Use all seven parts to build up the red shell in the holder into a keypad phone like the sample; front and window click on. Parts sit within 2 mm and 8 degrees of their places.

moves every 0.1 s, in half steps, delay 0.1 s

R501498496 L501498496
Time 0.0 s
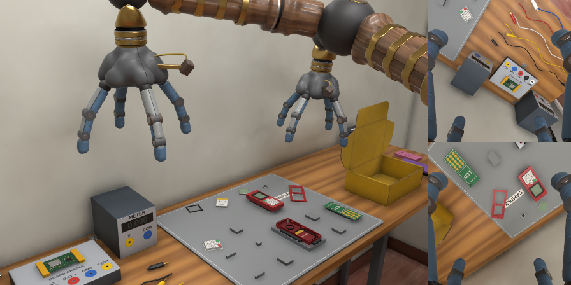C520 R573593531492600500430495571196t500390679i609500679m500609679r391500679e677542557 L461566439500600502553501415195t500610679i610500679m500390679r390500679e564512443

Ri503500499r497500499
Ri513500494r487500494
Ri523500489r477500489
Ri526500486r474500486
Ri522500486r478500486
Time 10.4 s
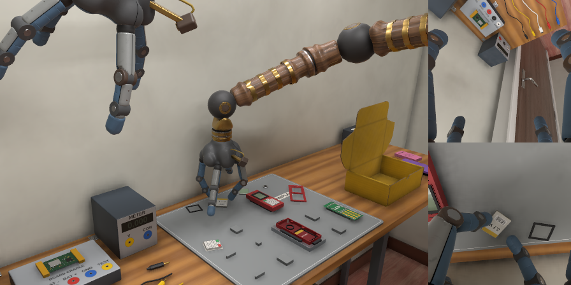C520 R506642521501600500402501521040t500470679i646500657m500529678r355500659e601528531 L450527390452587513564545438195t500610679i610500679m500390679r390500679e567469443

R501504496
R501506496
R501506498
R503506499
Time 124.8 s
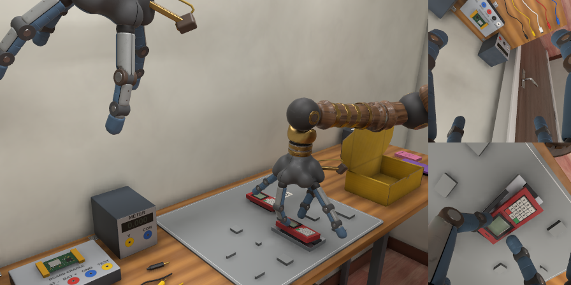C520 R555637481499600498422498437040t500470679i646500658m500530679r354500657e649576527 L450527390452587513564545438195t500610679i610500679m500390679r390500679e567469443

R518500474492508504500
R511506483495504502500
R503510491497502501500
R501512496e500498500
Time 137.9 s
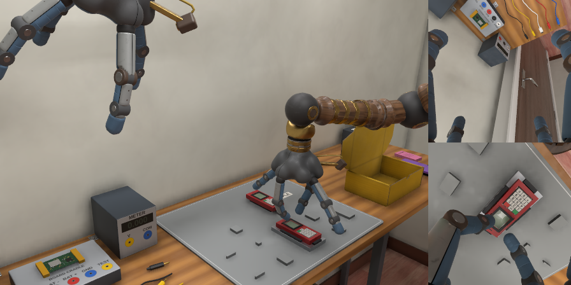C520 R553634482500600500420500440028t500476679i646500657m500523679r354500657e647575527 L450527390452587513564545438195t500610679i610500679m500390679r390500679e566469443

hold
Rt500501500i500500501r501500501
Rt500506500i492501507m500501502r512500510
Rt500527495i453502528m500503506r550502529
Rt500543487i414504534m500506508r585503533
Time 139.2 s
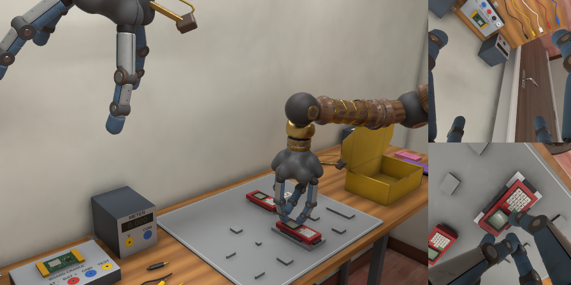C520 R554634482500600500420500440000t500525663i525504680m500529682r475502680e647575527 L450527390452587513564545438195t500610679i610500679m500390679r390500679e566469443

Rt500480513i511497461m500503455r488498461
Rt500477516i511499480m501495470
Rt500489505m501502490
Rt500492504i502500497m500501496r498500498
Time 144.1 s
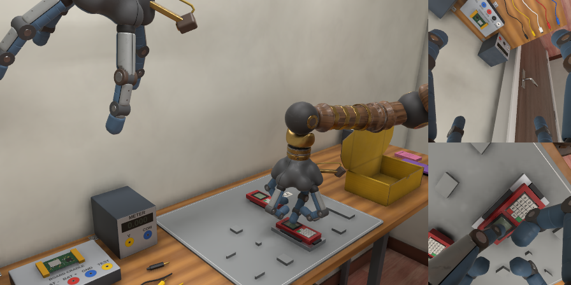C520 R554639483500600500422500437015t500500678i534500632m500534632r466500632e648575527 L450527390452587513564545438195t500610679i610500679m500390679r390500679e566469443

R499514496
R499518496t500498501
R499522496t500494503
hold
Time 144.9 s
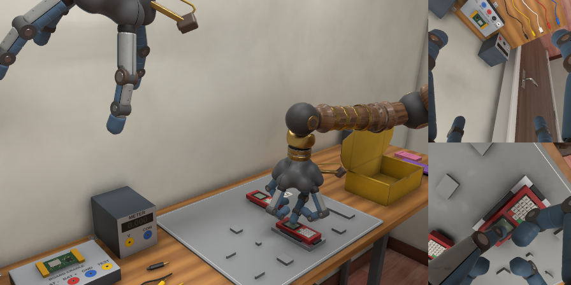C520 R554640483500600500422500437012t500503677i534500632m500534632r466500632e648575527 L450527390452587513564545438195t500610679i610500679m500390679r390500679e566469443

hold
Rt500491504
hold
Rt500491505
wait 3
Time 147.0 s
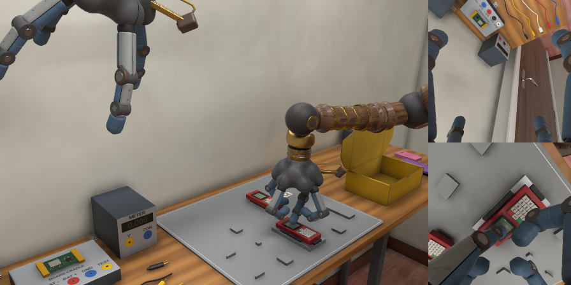C520 R554640483500600500422500437013t500502678i534500632m500534632r466500632e648575527 L450527390452587513564545438195t500610679i610500679m500390679r390500679e566469443

hold
hold
Rt500488506
hold
Rt500487506
hold
Rt500486506
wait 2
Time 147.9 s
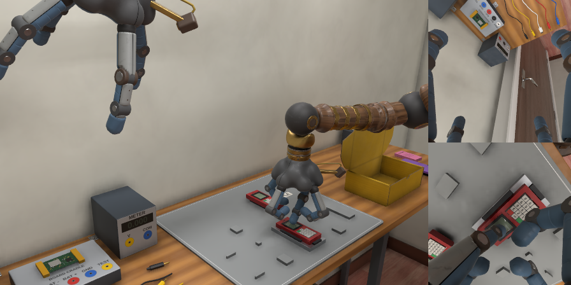C520 R554640483500600500422500437014t500501678i534500632m500534632r466500632e648575527 L450527390452587513564545438195t500610679i610500679m500390679r390500679e566469443

Rt500486507
Rt500487507
hold
R499516496t500486507
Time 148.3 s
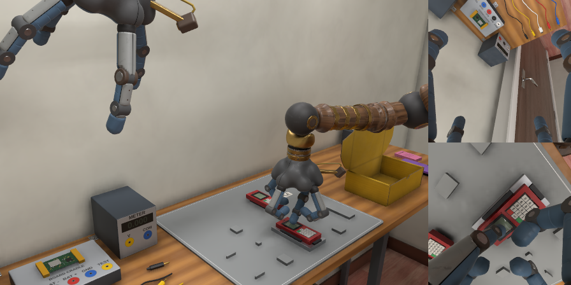C520 R554640483500600500422500437014t500501678i534500632m500534632r466500632e648575527 L450527390452587513564545438195t500610679i610500679m500390679r390500679e566469443

R499508497t500485507
R501500498t500488506
R503492499
R504478499501500503500t500490504
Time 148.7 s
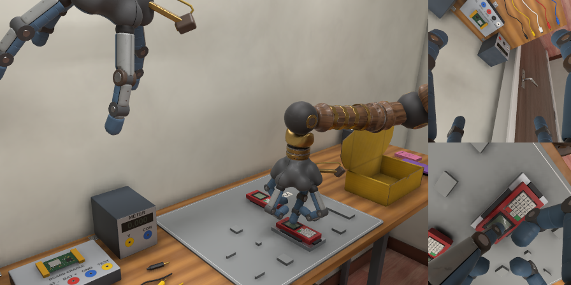C520 R554639482500600500422500437019t500495681i534500632m500534632r466500632e647575527 L449527390452587513564545438195t500610679i610500679m500390679r390500679e566469443

R506464496503500510500t500493502
R510448491510500531500t500507497
R515436486517500553500t500511495
R527420473518500557500t500511495
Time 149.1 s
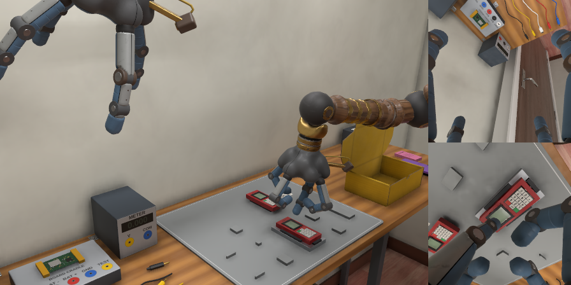C520 R554630482483598505423491437024t500491683i534500632m500534632r466500632e653575529 L450527390452587514564545438195t500610679i610500679m500390679r390500679e567469443

R536406460513500547500
R535412455502500513500t500502499
R529430455489500471500e418492503
R524446457486498457500e392476510
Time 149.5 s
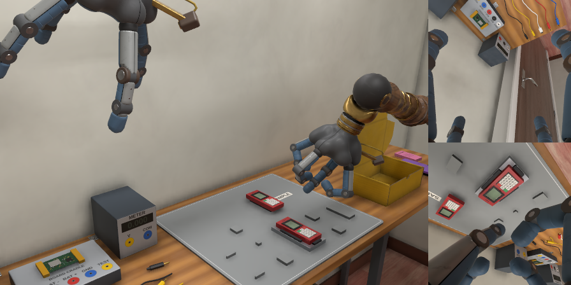C520 R560613476460591512427476436016t500499679i534500632m500534632r466500632e667575530 L451526390452587513564545438195t500610679i610500679m500390679r390500679e566469443

R526458458492498469500e414452527
R527472465497500486500e450446533
R525488473e475462523
R517496483e490480511
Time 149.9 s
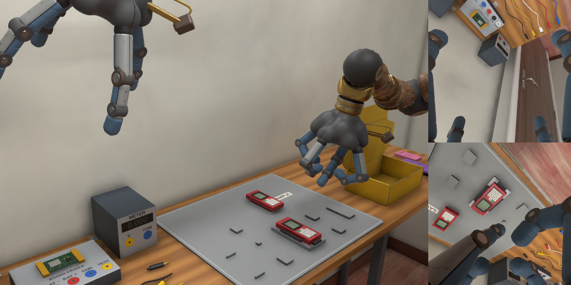C520 R567603467480598505423487437015t500500679i534500632m500534632r466500632e650567534 L449527390452587513564545438195t500610679i610500679m500390679r390500679e566469443

Re496492505
hold
R499502497
hold
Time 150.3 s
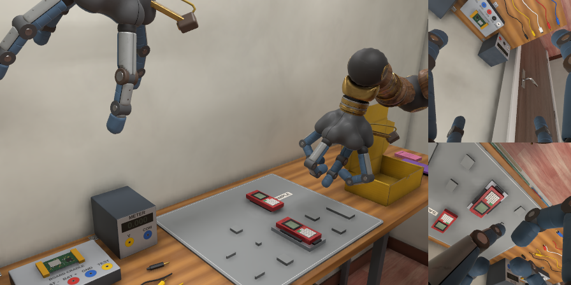C520 R568603465480598505423487437015t500500679i534500632m500534632r466500632e648565536 L450527390452587513564545438195t500610679i610500679m500390679r390500679e567469443

Rt500495502i502500505m500501504r499500504
Rt500468510i512500525m500512525r488500525
Rt500429511i540500545m500540545r460500545
Rt500414502i560500541m500560541r440500541
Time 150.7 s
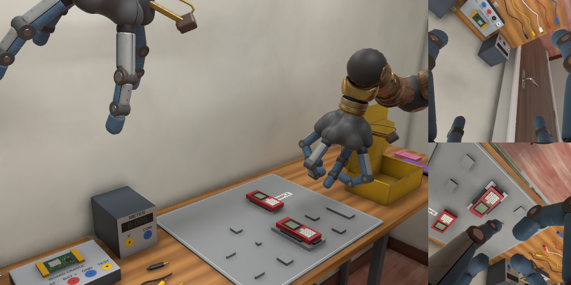C520 R568603465480598504423487437038t500482686i539500647m500539647r461500647e648565536 L450527390452587513564545438195t500610679i610500679m500390679r390500679e566469443

Rt500422490i558500522m500558522r442500522
Ri536500505
Ri521500498m500520498r479500498
Ri510500499m500510499
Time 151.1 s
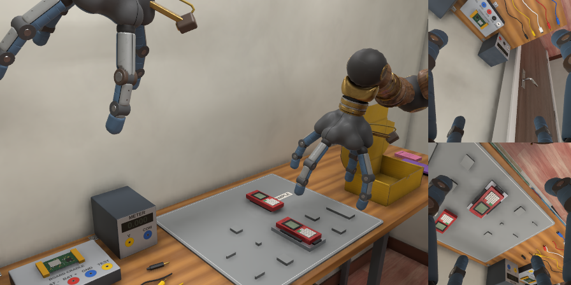C520 R568603465480598504423487437189t500393680i602500680m500602680r398500680e648565536 L450527390452587513564545438195t500610679i610500679m500390679r390500679e566469443

Rt500498499
hold
hold
hold
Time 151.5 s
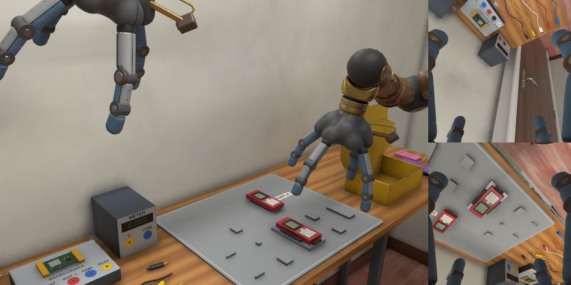C520 R568603465480598504423487437196t500390679i610500679m500610679r390500679e648565536 L450527390452587513564545438195t500610679i610500679m500390679r390500679e566469443

hold
hold
hold
hold
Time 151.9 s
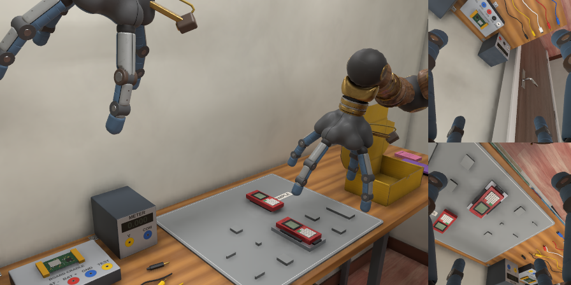C520 R568603465480598504423487437196t500390679i610500679m500610679r390500679e648565536 L450527390452587513564545438195t500610679i610500679m500390679r390500679e566469443

hold
hold
hold
hold
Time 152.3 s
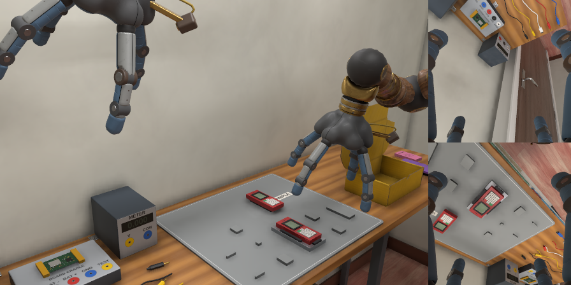C520 R568603465480598504423487437196t500390679i610500679m500610679r390500679e648565536 L450527390452587513564545438195t500610679i610500679m500390679r390500679e566469443

done
